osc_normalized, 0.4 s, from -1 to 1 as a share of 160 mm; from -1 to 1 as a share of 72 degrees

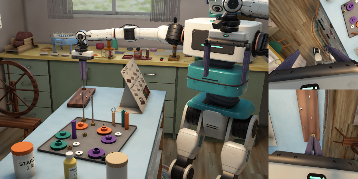R 155 -816 863, 0 0 -100, 30 -96 0, 5. L 410 161 1101, 0 0 -100, 0 -100 0, 128. Base. Camera 1489 536 1419, -77 -55 -32, -59 81 1

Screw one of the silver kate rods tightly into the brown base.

[0.002, -0.001, 0.000, 0.000, 0.000, -0.645, 1.00, 0.000, 0.000, 0.000, 0.000, 0.000, 0.000, -1.00, 0.000, 0.000, 0.000]
